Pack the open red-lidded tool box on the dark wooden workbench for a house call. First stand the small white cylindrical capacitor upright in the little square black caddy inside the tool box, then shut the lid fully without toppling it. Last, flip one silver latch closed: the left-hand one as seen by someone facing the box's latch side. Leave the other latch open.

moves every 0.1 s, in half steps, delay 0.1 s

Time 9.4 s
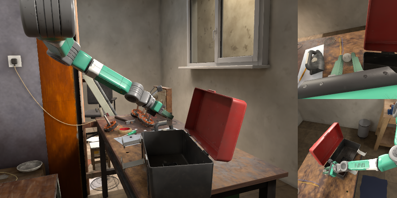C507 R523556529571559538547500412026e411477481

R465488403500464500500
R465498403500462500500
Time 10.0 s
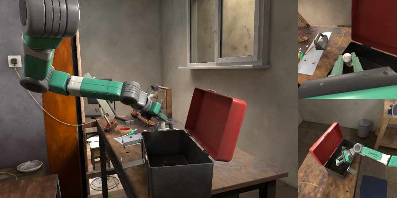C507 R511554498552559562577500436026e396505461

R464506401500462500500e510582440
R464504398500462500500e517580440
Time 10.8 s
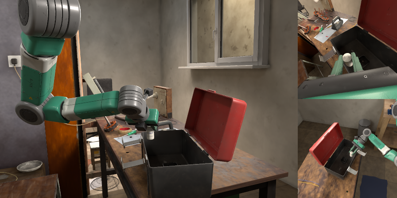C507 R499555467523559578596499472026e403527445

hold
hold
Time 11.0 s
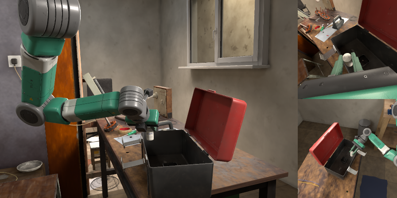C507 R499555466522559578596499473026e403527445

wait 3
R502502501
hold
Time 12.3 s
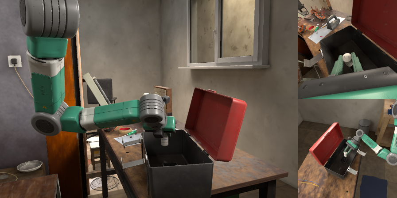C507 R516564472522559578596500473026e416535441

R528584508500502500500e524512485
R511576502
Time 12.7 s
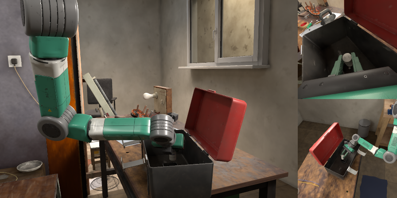C507 R521582473522559578596500473026e423538438

R504526505
R507510507
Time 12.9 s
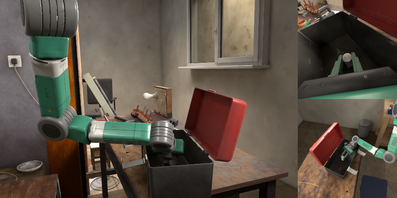C507 R521585474522559578596500472026e423538438

R508502510
R506502509
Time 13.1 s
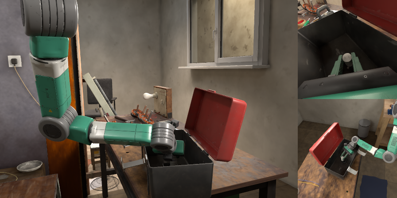C507 R522585475522559578596500472026e424539438

R504508505
R502514501
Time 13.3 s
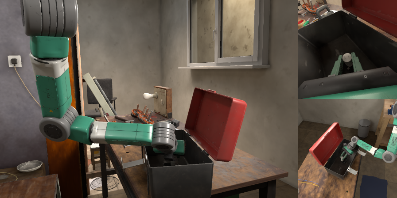C507 R523586475522559578596500472026e424539438

R500520500
R500522500
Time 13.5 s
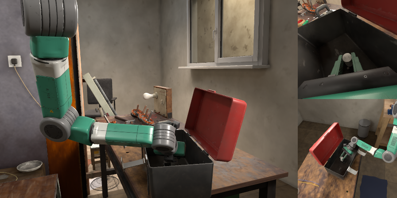C507 R523588475522559578596500473026e425539437

R500518500
R500512500
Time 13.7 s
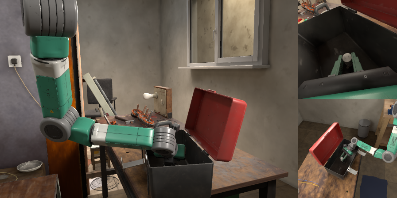C507 R523590476522559578596500472026e425539437

hold
hold
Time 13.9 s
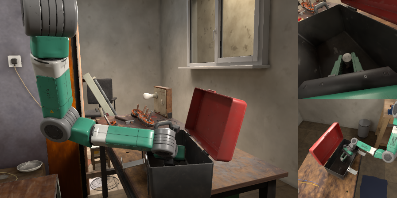C507 R523591476522559578596500472026e425539437

R500502500500500500516
hold
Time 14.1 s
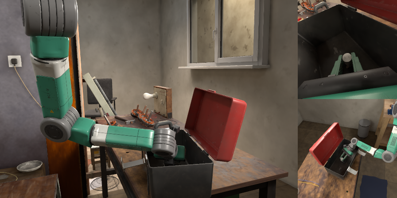C507 R523591476522559578596500472026e425539437

R500500500
hold
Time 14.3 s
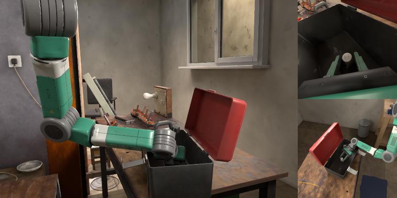C507 R523591476522559578596500472042e425539437

hold
hold
R500472500
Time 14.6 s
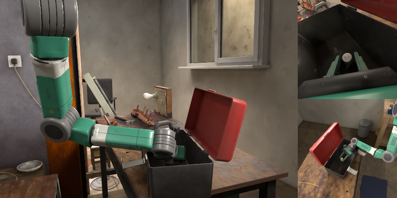C507 R523591476522559578596500472042e425539437

R500444500e493498503
R503422502499498502500
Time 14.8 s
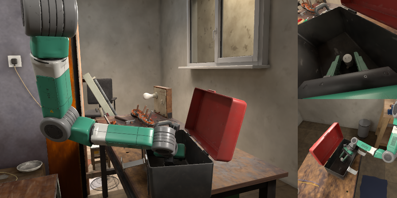C507 R523587475522559578596500472042e425539437

R509410501500494504530
R519400500498490506500
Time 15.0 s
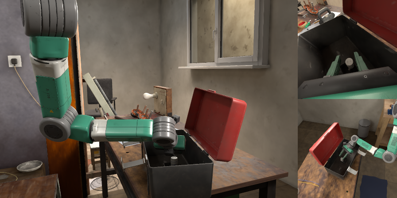C507 R523576476520560578597501474042e425539438

R525396502498488506500
R526394500497486508500e572518473
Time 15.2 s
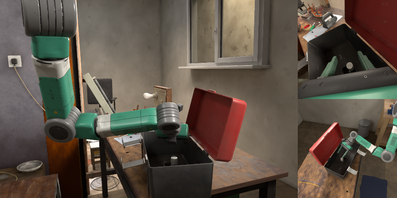C507 R526565476516561578597503478072e431540436

R523394501497486508500e584512481
R524396499497486508500e587498506
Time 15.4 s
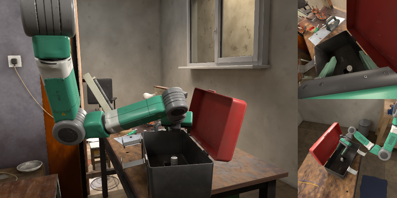C507 R528554476510562577598505482072e439542434

R523398501497486508500e589484524
R522410502498488506500e582484513
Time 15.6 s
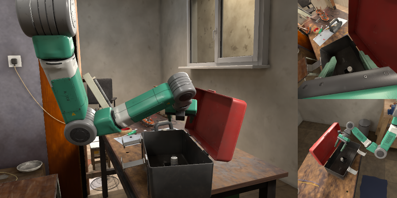C507 R530546476506563577599507486072e444542435

R520430499498492503500e571500475
R514442497500492504500e572512440
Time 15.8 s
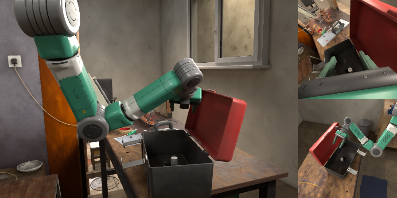C507 R532537476502564577599509489072e452540437

R513446499500492504500e573512424
R512448500500492504500e575504425
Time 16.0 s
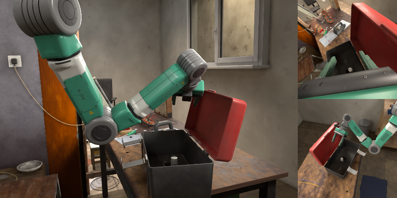C507 R534531476500565576599510492072e460541432

R509448501500492504500e574496433
R510448499500492504500e573488442
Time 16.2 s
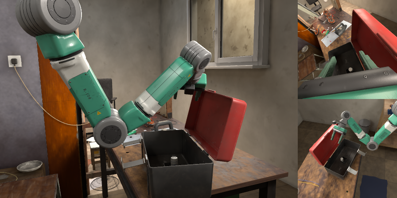C507 R535526476497566575599511494072e468541424

R523438501498492506500e587472447
R539426502497488508500e609450449
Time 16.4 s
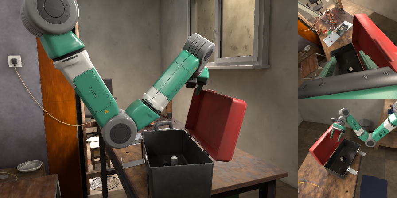C507 R537518476493567574599513498072e480538416

R563430502496486507500e619432453
R584454502496486507500e609424456
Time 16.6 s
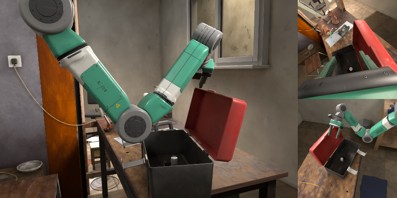C507 R543511476488568572599516502072e492531411

R597482505497488508500e595424456
R600506507498492506500e579426458
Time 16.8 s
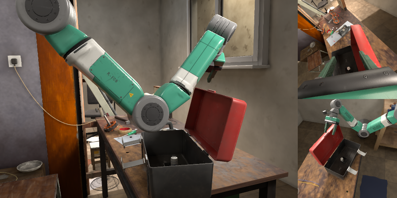C507 R552509477482569570598518507072e502523407

R589516505498494503500e563434469
R569514504499496502500e541450488
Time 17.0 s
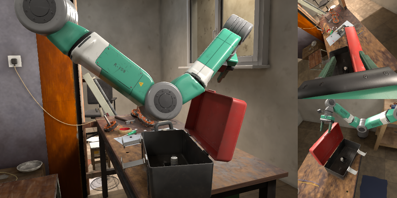C507 R560510478480569569598520509072e507519405

R544510502
R521506501500500500500
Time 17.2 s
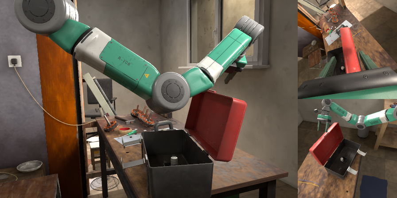C507 R566511478478569569597521510072e511514403

hold
hold
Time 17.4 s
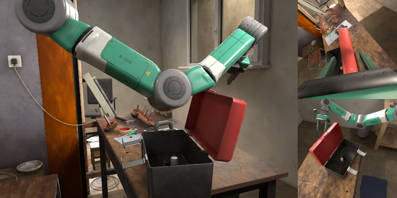C507 R568512478478569569597521510072e512512404

hold
R494524501
R488550500
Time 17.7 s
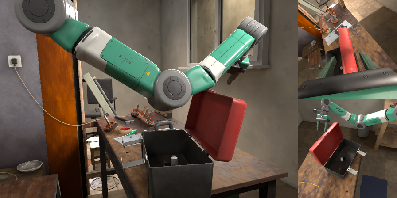C507 R568512478478569569597521510072e512512404

R481566497
R478564498501500498500
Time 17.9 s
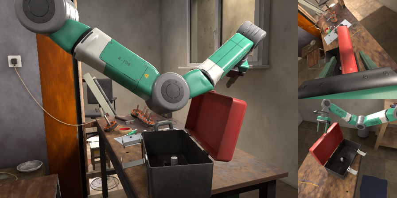C507 R567516478478569569597521510072e510515404

R464540496501500487500
R448512495504500476500e446556480
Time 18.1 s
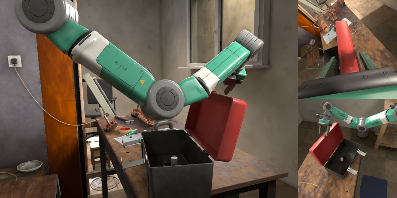C507 R564523478478569569597520510072e507519403

R438496493505500467500e439558477
R432494494504500464500
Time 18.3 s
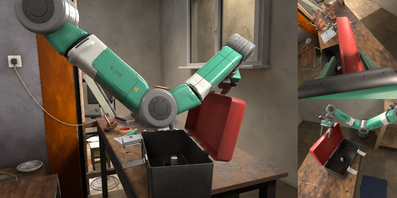C507 R558524477487570570599508510072e498528400

R427494495502500463500
R427498495502500463500
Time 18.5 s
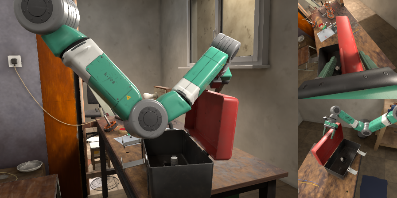C507 R551524476497570571599494510072e490534399

R428502494501498465500
R428508494501498465500
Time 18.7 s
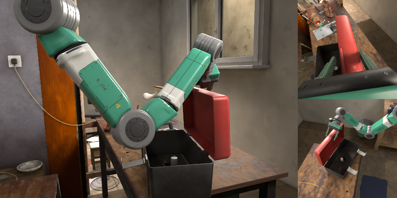C507 R545523476505570571598484509072e485537399

R427516495499500464500
R428520497499500464500
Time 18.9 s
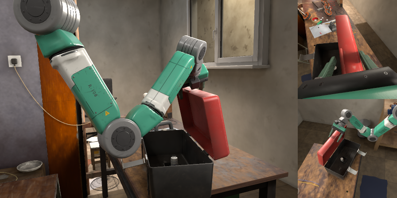C507 R538524475514568572595471510072e476542399

R431526496499502464500
R434530495499502464500
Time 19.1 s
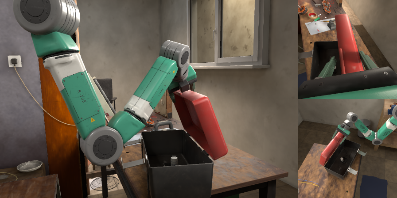C507 R530526474523566572590458509072e463547400

R434536495498504463500
R437544495496506462500e309488522
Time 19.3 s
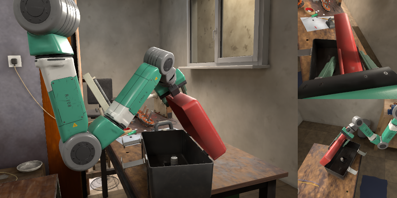C507 R522530474534561572582444508072e437550403

R441550495495508463500e308466514
R446556496495510463500
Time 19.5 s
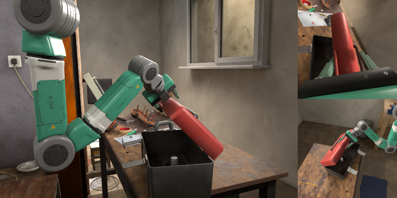C507 R517533473541558571576436508072e427549404

R448562495496510466500
R451566495495510468500
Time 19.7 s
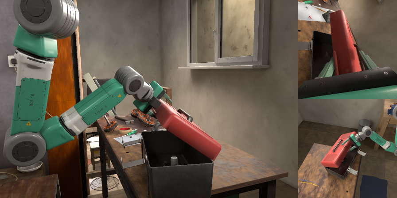C507 R511539473551553568567427507072e408544404

R457564496495510471500
R462558497496510473500
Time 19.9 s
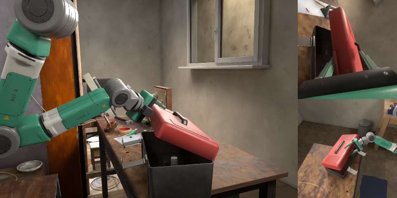C507 R506545472559548565559419506072e394537401

R462550497497510479500
R463542498498508484500
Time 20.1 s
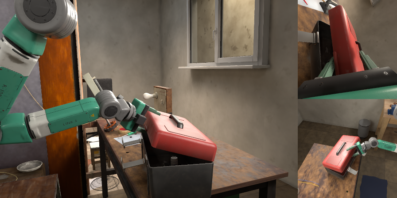C507 R501553472567541562549413505072e383529395

R468532498499506487500
R476526496499506490500
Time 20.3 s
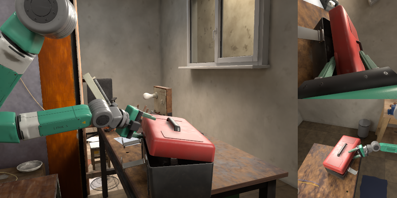C507 R498556471570539560545411505072e381528394

R484524499500504493500
R491522499500502496500
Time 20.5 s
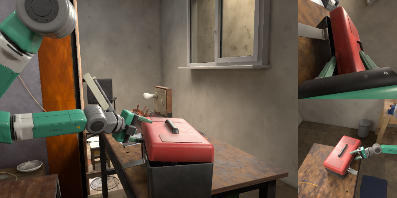C507 R495560471573536559541409504072e379525392

R498522499
R500520500499502497500
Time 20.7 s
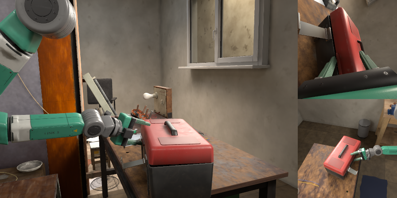C507 R494561471573535558540408504072e379525392

R502512501
hold
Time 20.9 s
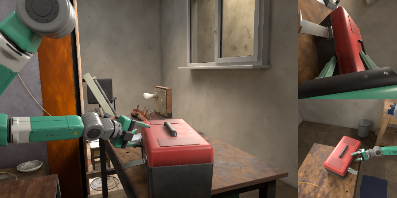C507 R494564471574534558539408504072e379525392

hold
hold
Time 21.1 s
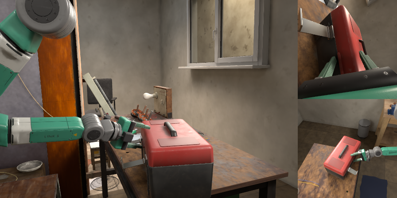C507 R494564471574534558539408504072e379525392

hold
R475500503
R451502506
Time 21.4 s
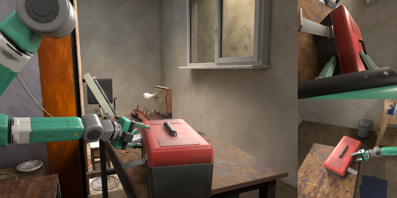C507 R494564471574534558539408504072e378524391

R432514513501500503500
R435530520500500504460
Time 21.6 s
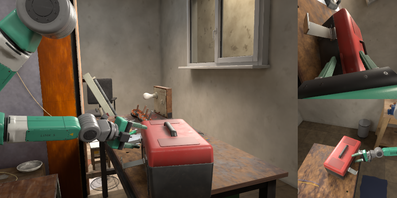C507 R489564472574534558539408504072e376522391

R449556527500500507460
R465578532501498510460
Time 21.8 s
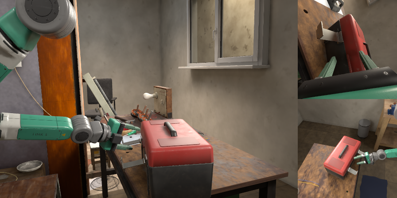C507 R482567473574535557540409504072e372519391

R477586533500498512460
R480582530498500511469
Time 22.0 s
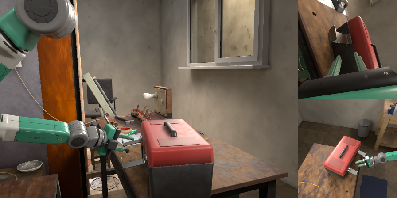C507 R478577477572538558544410504032e374521394

R481564526498500511500
R487544516
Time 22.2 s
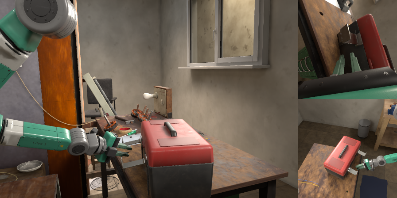C507 R475586481571541557547412505000e375522398

R493522507
R498508503499500502500
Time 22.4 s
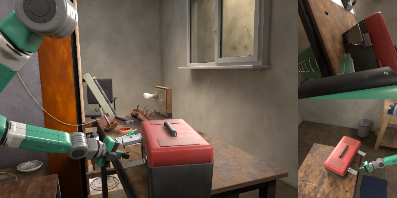C507 R475589482570542557549413505000e376523398

hold
hold
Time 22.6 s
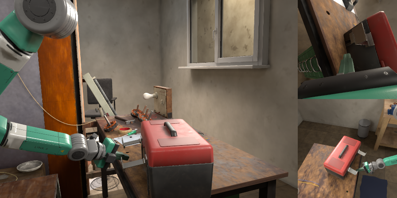C507 R474590482570543557549413505000e376523399

hold
R496500524
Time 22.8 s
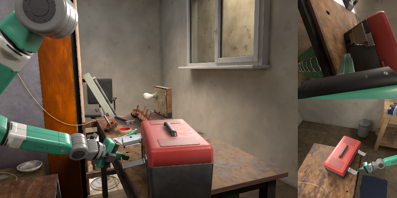C507 R474590482570543557549413505000e376523399

R494498551
R489490565
